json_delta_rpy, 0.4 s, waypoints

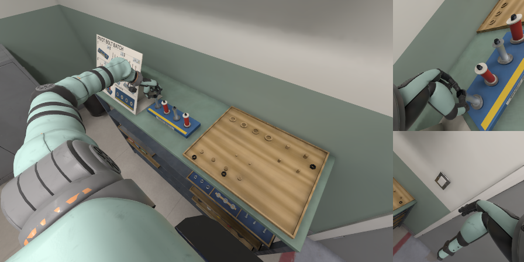R 405 -350 507, 0 0 -100, 100 0 0, 81, tips 13 -10 103, 18 89 104, 3 90 105. L 431 637 89, 0 0 -100, -97 22 0, 6, tips 16 -26 90, 15 -51 92, 6 -38 53. Base. Head 40 47. Camera 97 52 583, 46 44 -77, 64 -76 -6

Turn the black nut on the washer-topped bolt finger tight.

{"right": {"position": {"x": 0.2, "y": 0.1, "z": 0.0}}, "left": {"position": {"x": 0.1, "y": 0.0, "z": -0.8}, "rotation": {"roll": 0.0, "pitch": 0.0, "yaw": -0.2}, "grip": 0.09, "thumb": {"thumb_x": -0.1, "thumb_y": 1.2, "thumb_z": -0.1}, "index": {"index_x": -1.2, "index_y": -1.0, "index_z": -0.3}, "middle": {"middle_x": 0.0, "middle_y": -0.1, "middle_z": 0.0}}, "base": {"forward": 0.1, "left": -0.2, "turn_left": 0.0}}
